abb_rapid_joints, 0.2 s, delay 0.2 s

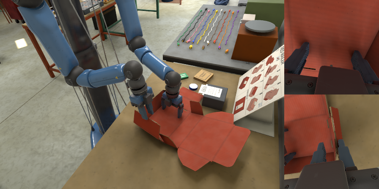R joints -22 4 108 -5 -99 20, 475 -75 161, 24 0 -97, 2 -100 0, 30. L joints -14 9 76 0 -86 -75, 473 116 15, 0 0 -100, -100 -2 0, 94. Torso joints 787. Base. Camera 860 -445 763, -55 50 -67, 73 68 -9
T_ROB_R: MoveAbsJ [-22.1,4.2,107.7,-5.0,-99.0,19.6], vmax, fine, tool0;
T_ROB_R: g_MoveTo 29.7;
T_ROB_L: MoveAbsJ [-14.0,9.2,76.2,0.1,-85.5,-74.8], vmax, fine, tool0;
T_ROB_L: g_MoveTo 94.0;
Set_torso [787.1];
Set_base [0.0,0.0,0.0];

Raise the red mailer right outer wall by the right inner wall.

T_ROB_R: MoveAbsJ [-20.9,4.5,109.8,-4.8,-101.1,18.3], vmax, fine, tool0;
T_ROB_R: g_MoveTo 69.7;
T_ROB_L: MoveAbsJ [-13.2,8.2,86.5,-0.3,-93.5,-75.2], vmax, fine, tool0;
Set_base [0.3,0.1,0.0];
